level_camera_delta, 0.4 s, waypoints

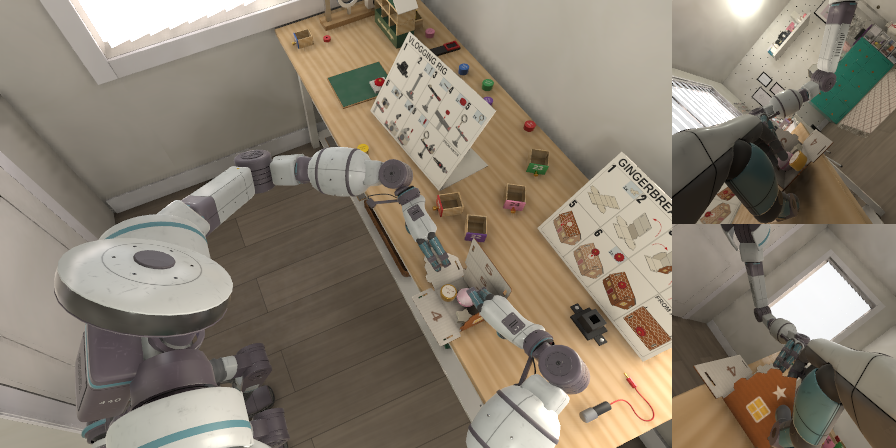R 281 1079 402, -6 81 58, -61 -49 62, 20, tips 24 30 133, 25 86 135, 9 54 93. L 177 1102 555, 40 81 -43, -21 53 82, 56, tips 21 -20 153, 30 -96 154, 6 -97 154. Base. Camera 1915, -7 85 52, 100 9 0

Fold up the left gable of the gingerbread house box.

R500500500500500500499t500500500i500500500m500500501 L523473476500504500499t500500500i500500500m500499500 B500500500
